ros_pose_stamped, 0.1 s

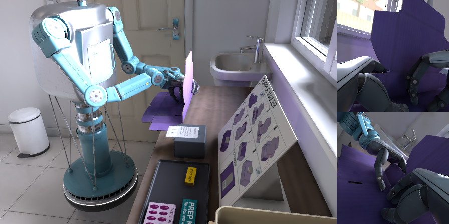R 515 91 24, 16 22 -96, 58 77 27, 20, tips 15 30 124, 21 64 125, 4 64 125. L 544 142 33, 20 -86 -46, -91 1 -41, 52, tips 15 -13 124, 22 -79 126, 4 -81 125. Base. Camera 870 -1091 586, -30 84 -46, 95 32 -4
right_pose: {position: {x: 0.5152, y: 0.0906, z: 0.0243}, orientation: {x: 0.315, y: 0.939, z: 0.132, w: 0.039}}
right_gripper: {position: 0.0195}
right_thumb: {thumb_x: 0.0147, thumb_y: 0.0296, thumb_z: 0.1243}
right_index: {index_x: 0.0208, index_y: 0.0638, index_z: 0.1249}
right_middle: {middle_x: 0.0044, middle_y: 0.0644, middle_z: 0.1248}
left_pose: {position: {x: 0.5438, y: 0.1418, z: 0.0335}, orientation: {x: 0.523, y: -0.677, z: 0.471, w: 0.217}}
left_gripper: {position: 0.0517}
left_thumb: {thumb_x: 0.0150, thumb_y: -0.0133, thumb_z: 0.1239}
left_index: {index_x: 0.0216, index_y: -0.0794, index_z: 0.1256}
left_middle: {middle_x: 0.0043, middle_y: -0.0806, middle_z: 0.1248}
base: {forward: 0.0000, left: 0.0000, turn_left: 0.000}

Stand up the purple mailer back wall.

right_pose: {position: {x: 0.5162, y: 0.0894, z: 0.0185}, orientation: {x: 0.314, y: 0.939, z: 0.133, w: 0.042}}
right_gripper: {position: 0.0192}
right_thumb: {thumb_x: 0.0111, thumb_y: 0.0303, thumb_z: 0.1239}
right_index: {index_x: 0.0207, index_y: 0.0640, index_z: 0.1250}
right_middle: {middle_x: 0.0044, middle_y: 0.0646, middle_z: 0.1249}
left_pose: {position: {x: 0.5432, y: 0.1410, z: 0.0224}, orientation: {x: 0.522, y: -0.679, z: 0.469, w: 0.217}}
left_gripper: {position: 0.0492}
left_thumb: {thumb_x: 0.0151, thumb_y: -0.0131, thumb_z: 0.1239}
left_index: {index_x: 0.0219, index_y: -0.0739, index_z: 0.1252}
left_middle: {middle_x: 0.0043, middle_y: -0.0808, middle_z: 0.1248}
base: {forward: 0.0001, left: 0.0000, turn_left: 0.000}
